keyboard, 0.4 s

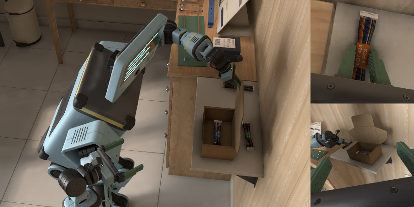R -76 1104 788, 82 7 56, 56 6 -83, 110. L 419 1398 1413, 63 77 -12, -20 1 -98, 23. Base. Camera 1417, 1 74 68, 100 -1 0

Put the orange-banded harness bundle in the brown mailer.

L> a40 r53 s27 e13 j3 x23
